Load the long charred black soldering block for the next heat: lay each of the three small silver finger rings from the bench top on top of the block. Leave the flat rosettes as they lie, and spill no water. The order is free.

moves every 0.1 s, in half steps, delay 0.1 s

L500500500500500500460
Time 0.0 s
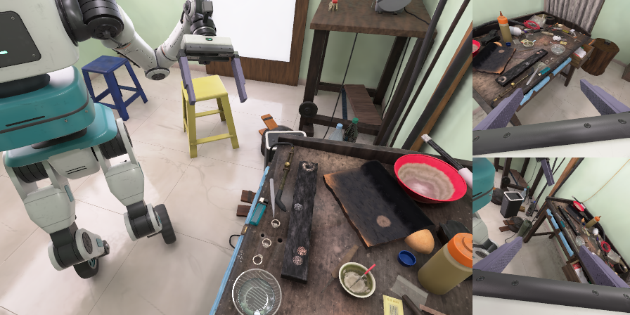C544 R381576324581550530553458427129e282601320 L483593398522558421412478459128e420605478

L503504485499502498460
L510512461501504497460
L517520437502508495460
L524528414501510493460
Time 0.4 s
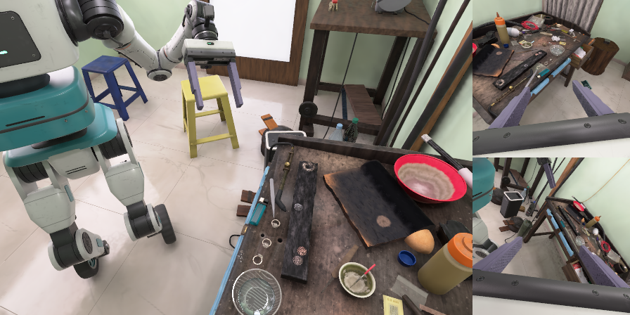C544 R381576324581550530553457427129e282601320 L485596390520558421410480462075e425606477

L527534403501510493460
L526536401501510493477
L524536402500510491500
L524538402500512491500
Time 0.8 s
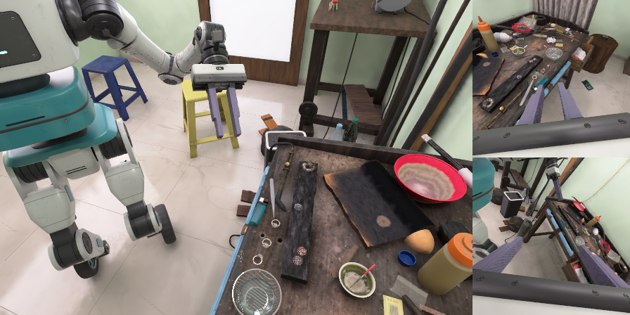C544 R381576324581550530553457427129e282601320 L490603371517557420406485469032e435606472

L526540401500512491500
L526542401500510491500
L525542404502510490500
L526544406502512490500
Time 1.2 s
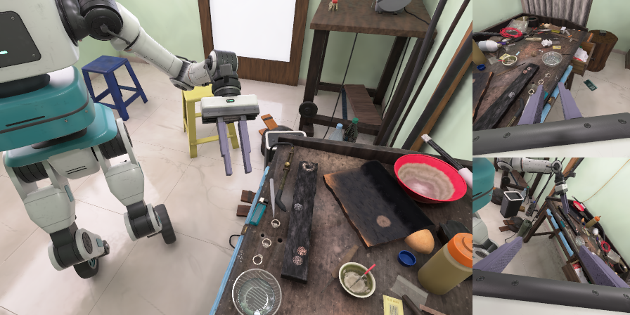C544 R381576324581550530553457427129e282601320 L497613347513557419403492478032e451607459

L526546406500512491500
L524550407500510491500e529510425
L522548415501510493500
L517544428499508494500
